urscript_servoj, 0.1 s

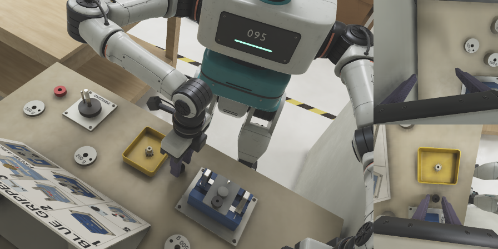R joints 101 25 -97 101 -81 85 -1, 435 -73 35, 0 0 -100, -97 25 0, 39. L joints 85 15 -46 42 53 -113 17, 626 241 99, 0 0 -100, 0 -100 0, 128. Torso joints 239. Camera 811 6 702, -60 -13 -79, -34 93 10
servoj([1.7565, 0.4426, -1.7016, 1.7548, -1.4157, 1.4877, -0.0189]) # right
rq_move(177) # right
servoj([1.4846, 0.2666, -0.8052, 0.7362, 0.9237, -1.9736, 0.3002]) # left
rq_move(0) # left
set_torso([0.239])

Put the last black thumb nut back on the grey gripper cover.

servoj([1.7482, 0.4431, -1.7071, 1.7569, -1.4249, 1.4789, -0.0172]) # right
